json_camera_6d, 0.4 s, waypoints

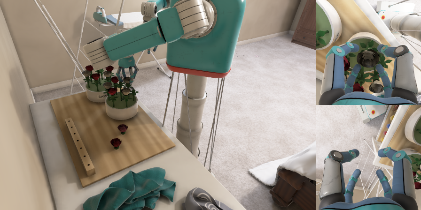R -54 -314 1227, -4 82 58, -99 3 -11, 54, tips 0 -33 123, 34 0 123, 0 34 123, -33 0 123. L -156 -138 1121, -3 81 59, 84 -30 46, 53, tips 0 33 123, 33 0 123, 0 -34 123, -33 0 123. Base. Camera 723, 4 -81 -58
{"right": {"position": [-0.054, -0.314, 1.227], "rotation": [0.107, 0.576, -0.811, -0.993, 0.029, -0.110], "gripper": 0.054, "thumb": [0.000, -0.033, 0.123], "index": [0.034, 0.000, 0.123], "middle": [0.000, 0.034, 0.123], "ring": [-0.033, 0.000, 0.123]}, "left": {"position": [-0.156, -0.138, 1.121], "rotation": [-0.546, -0.507, 0.667, 0.837, -0.300, 0.458], "gripper": 0.053, "thumb": [0.000, 0.033, 0.123], "index": [0.033, 0.000, 0.123], "middle": [0.000, -0.034, 0.123], "ring": [-0.033, 0.000, 0.123]}, "base": [0.000, 0.000, 0.000]}

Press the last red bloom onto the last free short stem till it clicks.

{"right": {"position": [-0.054, -0.314, 1.227], "rotation": [0.107, 0.576, -0.811, -0.993, 0.029, -0.110], "gripper": 0.054, "thumb": [0.000, -0.033, 0.122], "index": [0.034, 0.000, 0.123], "middle": [0.000, 0.034, 0.123], "ring": [-0.033, 0.000, 0.124]}, "left": {"position": [-0.156, -0.153, 1.098], "rotation": [-0.546, -0.507, 0.667, 0.837, -0.300, 0.458], "gripper": 0.056, "thumb": [0.000, 0.035, 0.123], "index": [0.035, 0.000, 0.123], "middle": [0.000, -0.035, 0.123], "ring": [-0.035, 0.000, 0.123]}, "base": [0.000, 0.000, 0.000]}
